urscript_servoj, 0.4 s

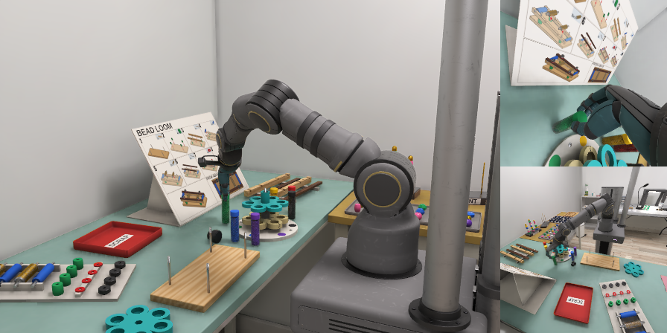R joints -5 56 -48 79 33 28 16, 565 -294 90, 0 0 -100, 54 -84 0, 17, tips 12 25 104, 17 54 105, 3 55 105. Torso joints 539. Base. Camera -102 894 501, 43 -87 -23, -90 -44 -1
servoj([-0.0828, 0.9707, -0.8392, 1.3748, 0.5684, 0.4910, 0.2795])
rq_move(202)
set_thumb([0.012, 0.025, 0.104])
set_index([0.017, 0.054, 0.105])
set_middle([0.003, 0.055, 0.105])
set_torso([0.539])
set_base([0.000, 0.000, 0.0000])

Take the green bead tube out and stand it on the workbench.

servoj([-0.0868, 0.9799, -0.8401, 1.3784, 0.5704, 0.4843, 0.2907])
rq_move(249)
set_thumb([0.013, 0.036, 0.101])
set_index([0.017, 0.046, 0.102])
set_middle([0.004, 0.052, 0.104])
set_base([0.000, 0.000, -0.0004])
